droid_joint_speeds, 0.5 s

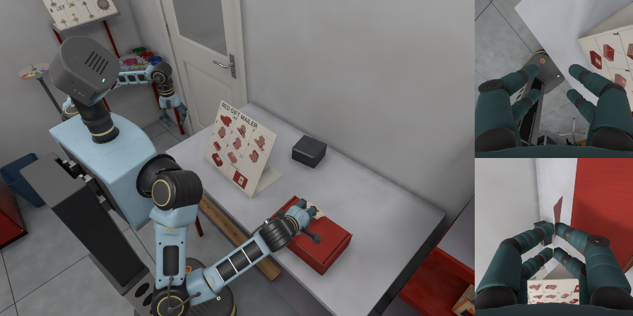R joints -39 11 44 134 -120 53 -25, 380 -428 194, 85 3 -53, -53 6 -85, 0, tips 19 -5 130, 19 7 131, -19 5 130, -19 -8 129. L joints 89 65 -86 122 -89 93 12, 404 237 260, 0 0 -100, 72 -69 0, 35, tips 19 26 132, 19 -26 131, -19 -26 131, -19 26 131. Torso joints 798. Base. Camera -134 -663 991, 50 51 -70, 65 -75 -8

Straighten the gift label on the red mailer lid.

[0.09, 0.05, -0.16, 0.01, -0.13, 0.03, 0.07, 1.00, 0.000, 0.000, 0.000, 0.000, 0.000, 0.000, 0.000, 0.000, 0.000, 0.000, 0.000, 0.000, 0.00, 0.00, 0.00, 0.00, 0.00, 0.00, 0.00, 0.68, 0.000, 0.000, 0.000, 0.000, 0.000, 0.000, 0.000, 0.000, 0.000, 0.000, 0.000, 0.000, 0.000, 0.004, -0.008, -0.101]
